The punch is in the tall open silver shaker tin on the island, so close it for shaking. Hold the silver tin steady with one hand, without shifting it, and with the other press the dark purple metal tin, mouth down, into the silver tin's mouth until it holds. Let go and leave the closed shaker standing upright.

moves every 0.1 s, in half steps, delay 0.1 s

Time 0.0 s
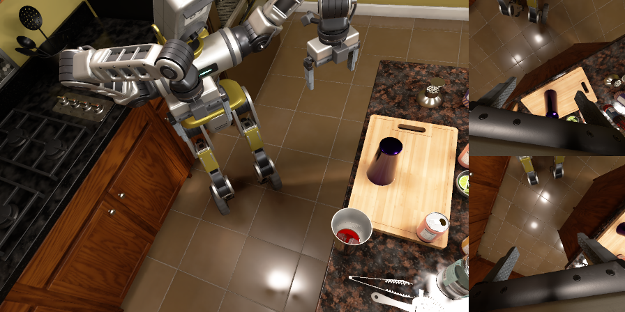C556 R451650369500600500592500539110e384608391 L531661407500600500592500539110e536620478

hold
R506506497503506496500 L504504501504494503500
R517516492509514491500 L511510505509482511500
R530530486514526484500 L517516508515468520500
R544540480519536475500 L524522511518456530500
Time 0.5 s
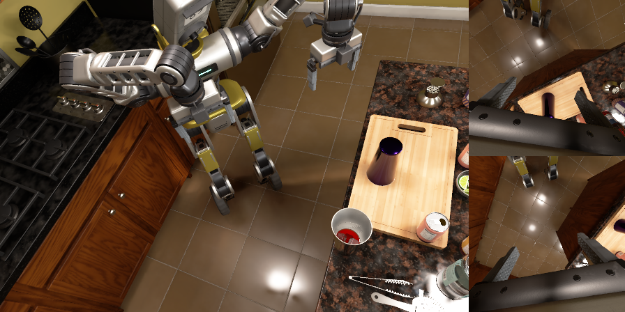C556 R455653367507600505595492529110e384610389 L533663408492599505586505551110e537621476

R549544477522542471500 L528526511521450536500
R551544477524544471500e488526469 L527526509519446538500
R551546475524542471500e488526471 L527524505515446538500
R549544475524542471500e486528472 L527524505511446537500
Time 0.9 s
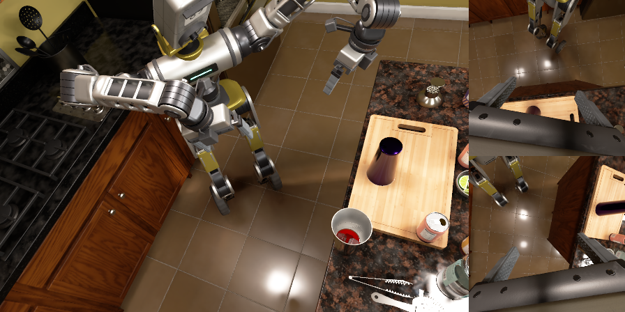C556 R466663363531594517595470495110e382616382 L539668410461592509557516581110e542626474

R551542473524544469500e484530472 L524522501509446537500
R551542471524544469500e486530472 L524522499507444537500
R551542471522542471500 L526520495503444538500
R551540471522542471500 L527520492501444536500e530560541
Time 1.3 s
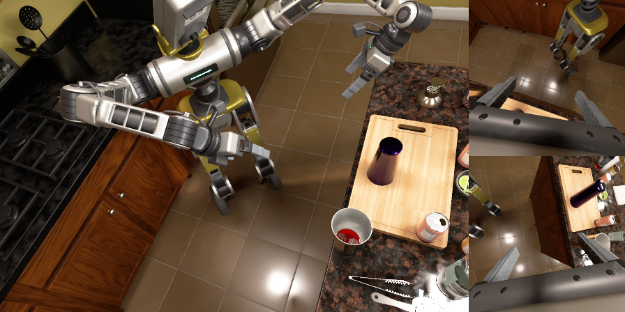C556 R477672357556581518579454459110e380622376 L545673410436577492514522597110e547635479

R551540471522544471500 L527520492499444536500e524560547
R548540469524544471500 L529520490497444537500
R548540467524542469500 L529518488494444535500
R548540465522542469500 L529518488492442533500
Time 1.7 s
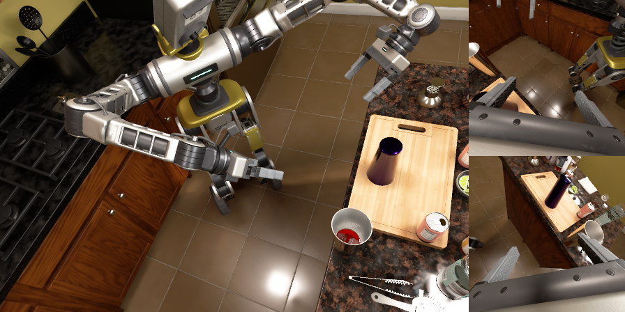C556 R488681350577563510550450429110e380630370 L551677408428557461467521592110e551648490

R548538467522542471500 L531518488490442532500
R546536468523542473500 L531518488490444532500
R546538466522542471500 L530518484490446532500e489662540
R546538464522544471500 L530518480488444532500e474658530
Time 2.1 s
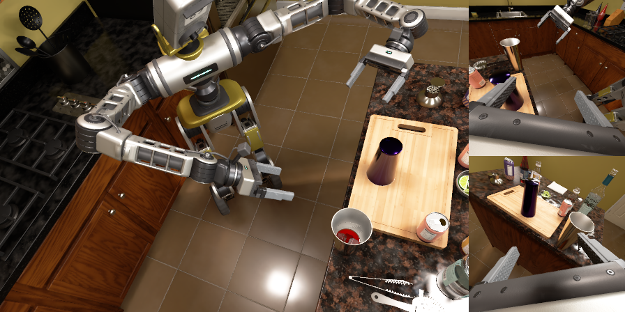C556 R498689343589545493515458411110e384640365 L557681405440537429429515568110e551676502

R545538462522544471500 L534518481488440530500
R543538462522544471500 L535518487488440530500
R543538460522544471500 L540530479489450524500
R543538460522544469500 L547554460492470513500
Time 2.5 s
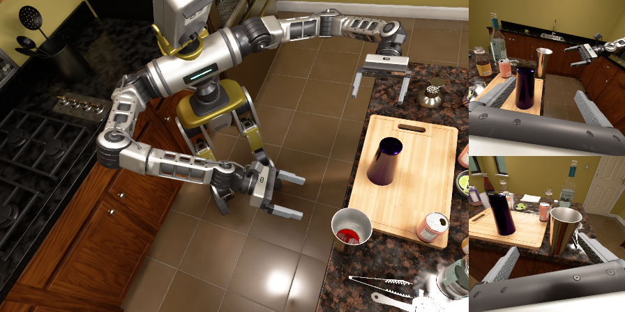C556 R508698335591529470477475406110e392654361 L565685401469520407405502532110e543698508

R539536463522540471500 L543566442497488506500
R534532467519536475500 L526560434500496502500
R527522474514528482500 L506542439
R520516481510520487500 L495526450
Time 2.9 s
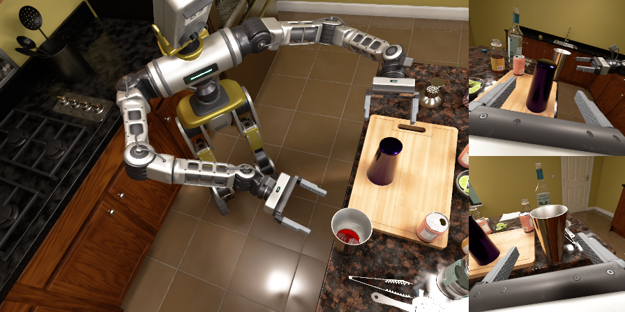C556 R515705329585519450450495413110e401669362 L571697388474517405404500527110e546699500

R512510486507514491500 L494516467
R505504495503506496500
hold
L500500500
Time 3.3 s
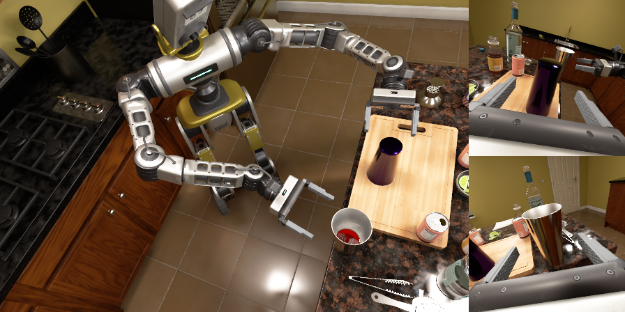C556 R517706327582517446445500417110e404673363 L570699384474518405404500527110e547700496

hold
hold
R519502489500502500500 L494508485500496500500
R538506479 L490516467498494500500
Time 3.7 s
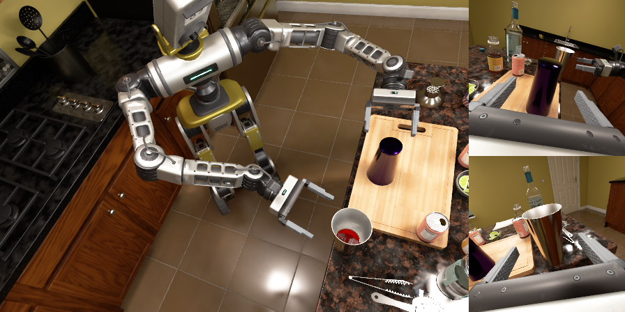C556 R518706326582517445445500417110e405673363 L569700382475518405403500526110e547700496

R550510469500504500500 L488520451498492500500
R554512463500504500500 L489520443500490500500
R554510465500504500500 L487516445500492500500
R548510467 L490514451500494500500
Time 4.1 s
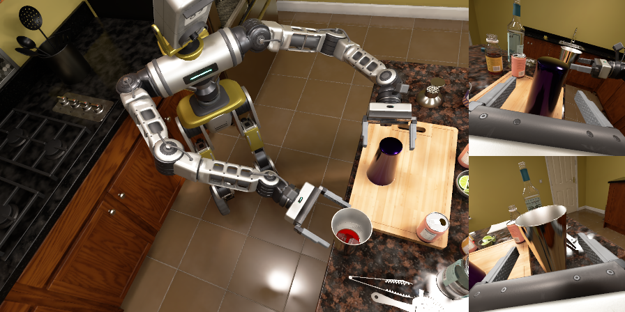C556 R530708319581517443443500418110e419678371 L567704371480517403402500520110e547703489

R539506473 L493510459
R526506481 L494506469
R513506490 L496502484
hold
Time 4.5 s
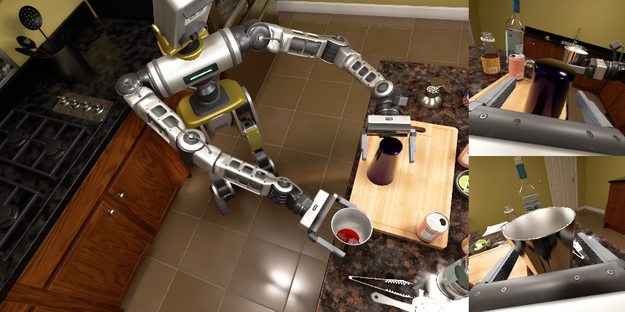C556 R536710315580518443442500418110e431683381 L566705364482517403402500519110e547705483

hold
hold
R500500498500502500460 L500500500500500500460
R500500500500502500460 L500500500500500500460
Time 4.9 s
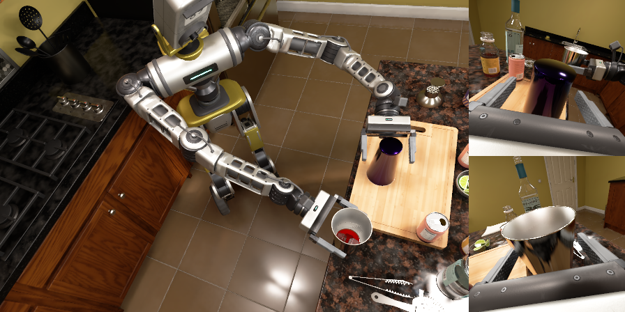C556 R536710314580517443442500419095e431684382 L565705364482517403402500519095e547705483

R500500500500500500460 L500500500500500500460
R500500500500498500490 L500500500500500500460
R500500500500500500490 L500500500500500500460
R500500500500500500490 L500500500500500500490
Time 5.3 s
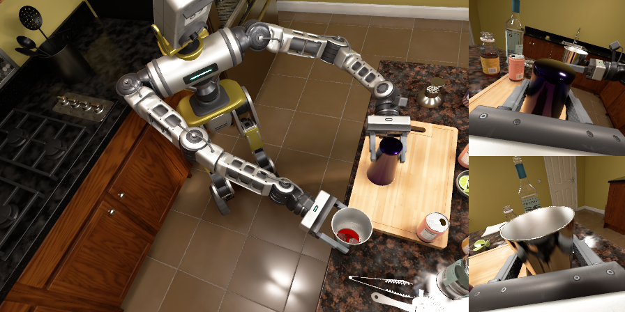C556 R536710314580517443442500419082e431684382 L565705364482517403402500519064e547705483

L500498500500500500490
L500484500500500500490
L500466500
R500498500 L499444496
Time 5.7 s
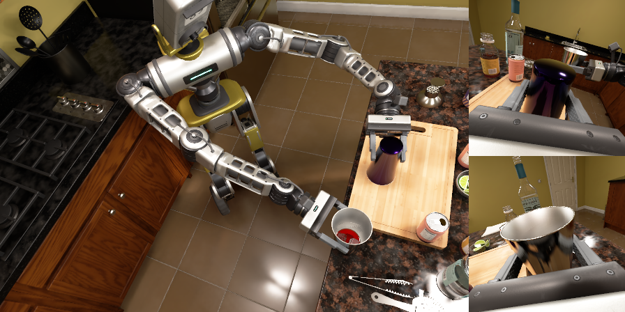C556 R536710314580517443442500419082e431684382 L565702364482517403402500519064e548703483

L495428493
L490410485
L483400476
L475402463
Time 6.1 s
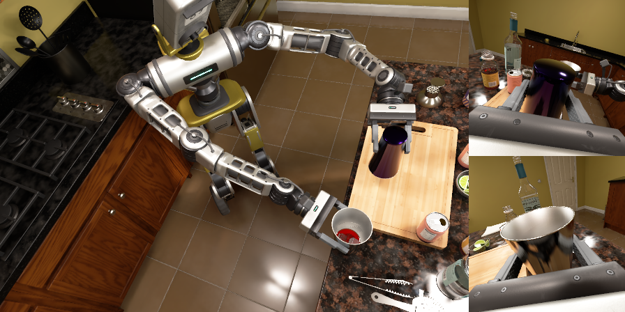C556 R536710314580517443442500419082e431684382 L563684361482518403402500519064e551695480

L467410452
L457424437
L450436428498502500500
L445452420
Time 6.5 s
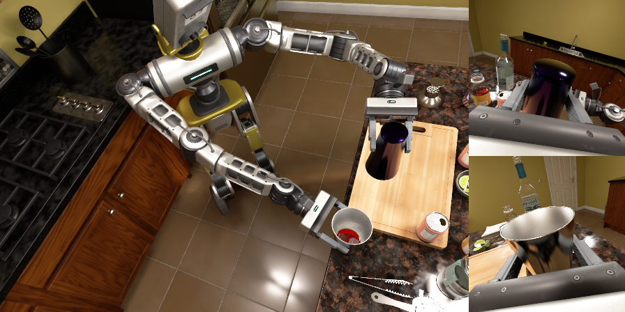C556 R536710314580518443442500419082e431684382 L555668348481517403402500519064e552690464

L442464415
L440478411e477482414
L440488413500500500500
L447496420
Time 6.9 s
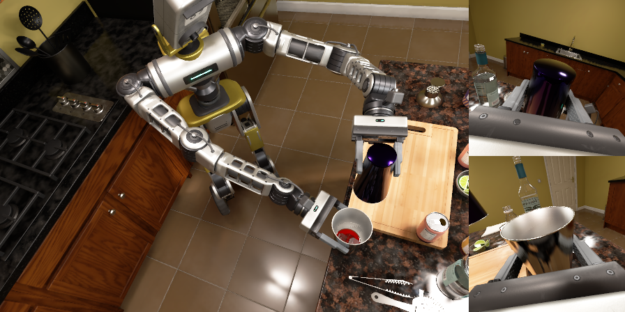C556 R536710314580517443442500419082e431684382 L542662329480517404402500520064e547686446

L452502430
L462506442
L470508454
L477508467
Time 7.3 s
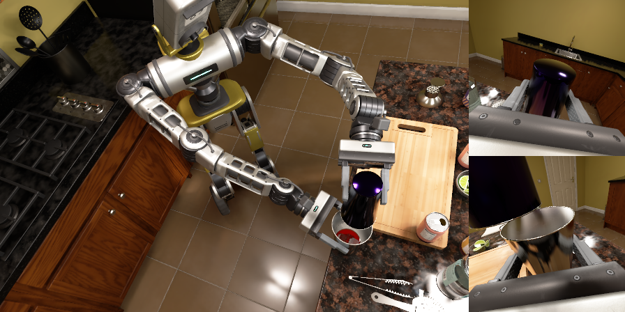C556 R536710314580517443442500419082e431684382 L534663316480517404402500520064e540685434

L483506476500502500500
L491504489
hold
L500500502
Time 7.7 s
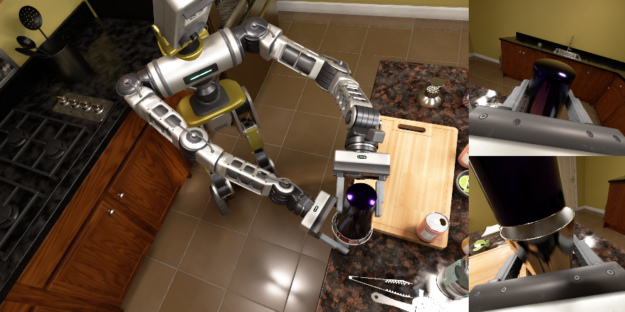C556 R536710314580517443442500419082e431684382 L532665312480517404402500521064e538685431

hold
L500498500
hold
hold
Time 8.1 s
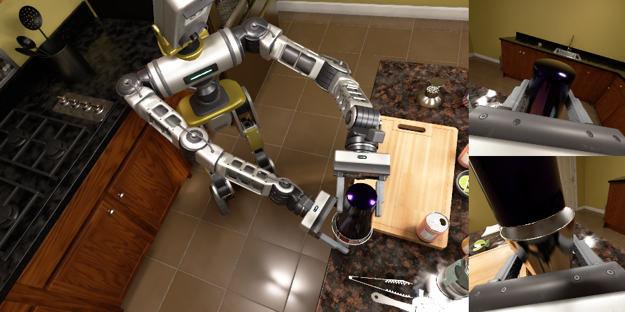C556 R536710314580517443442500419082e431684382 L532664312480518404402500521064e538685431

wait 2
L496502501
L494506499
L494510499500502500500
L498512498
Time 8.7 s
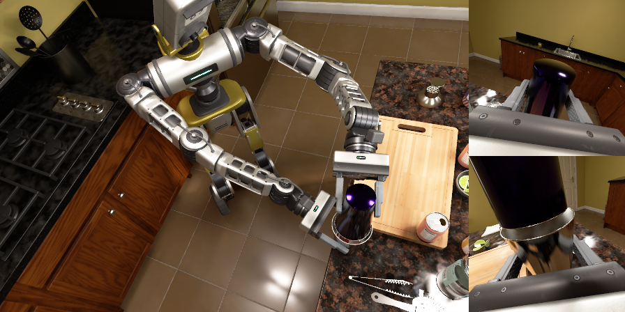C556 R536710314580517443442500419082e431684382 L531665312479518404402500521064e538686431

L500518500500502500500
L500524502
L500524502
L500520500
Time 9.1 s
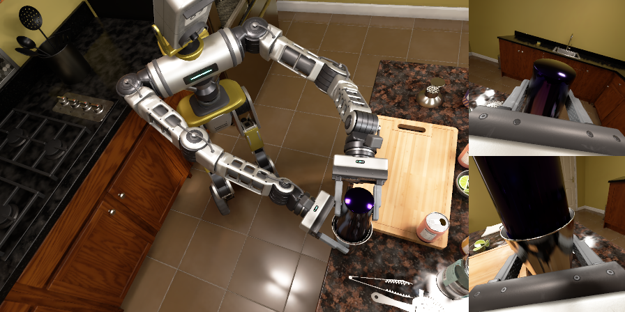C556 R536710314580517443442500419082e431684382 L531670312478518404402500522064e538688431

L498518500
L500514500
L500510500
L500512498
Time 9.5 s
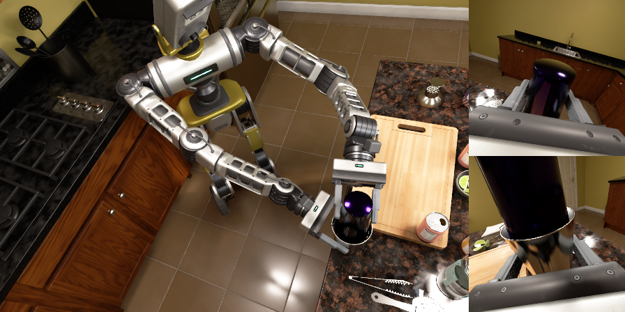C556 R536710314580517443442500419082e431684382 L531673312478517404403500522064e537690432

L502514498
L502518498
L502520498
L501522496
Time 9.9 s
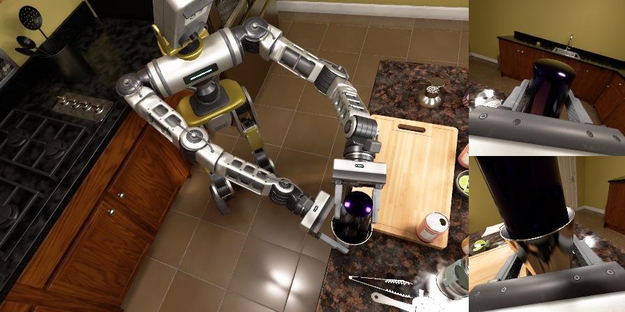C556 R536710314580517443442500419082e431684382 L531673312478516404403500522064e537690432

R502496500
hold
hold
L502524498
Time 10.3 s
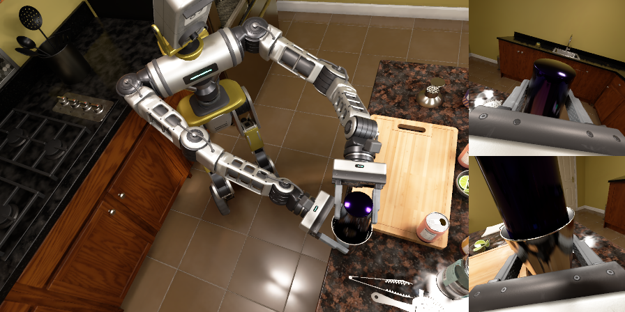C556 R536710314580517443442500419082e432684382 L531673312478516404403500522064e537690432

hold
L503526496
L503528496e500500502
hold
L503530496
hold
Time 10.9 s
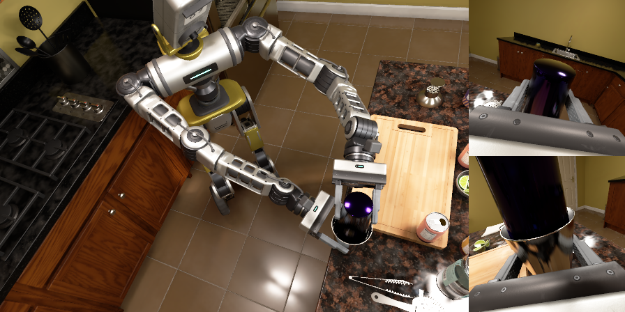C556 R536710314580518443442501419082e432684383 L531673312478515404403500523064e537690432

R502496500498500500500
hold
hold
L504526497
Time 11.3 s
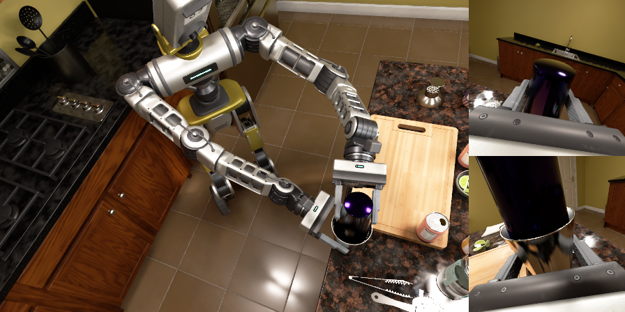C556 R536710314580518443442501419082e432684383 L531673312478515404403500523064e537690432

L502524498
L502518498
L502514500
R500496500 L500508500
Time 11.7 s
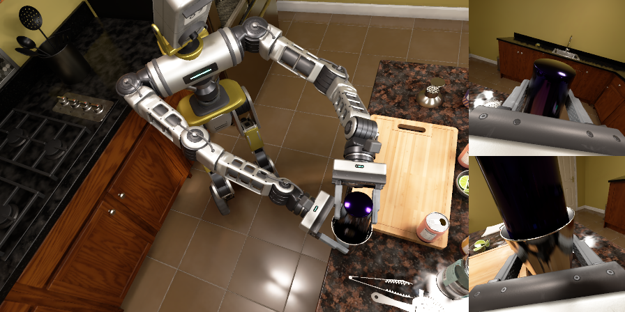C556 R536710314580518443442500418082e432684383 L531673312478515404403500523064e537690432

L500504502
L498498502
L498494502
R500498500 L498494500
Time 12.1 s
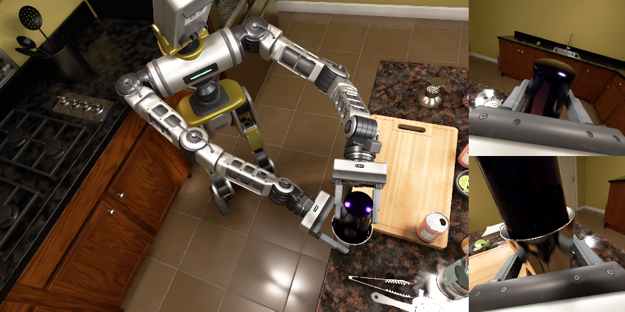C556 R536709314580517443442500418082e431683382 L531673312478517404403500522064e538689432

L500492500
R500500502
hold
hold
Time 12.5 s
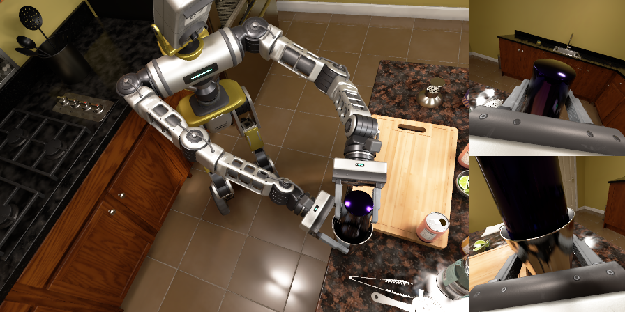C556 R536709314580517443442500419082e431683382 L531672312478518404402500522064e538688432

L498498502498500500500
hold
hold
hold
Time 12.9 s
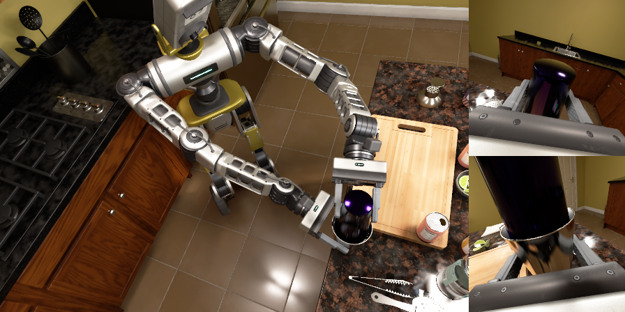C556 R536709314580517443442500419082e431683382 L531672312478517404402500522064e538689432

hold
hold
L498498500
hold
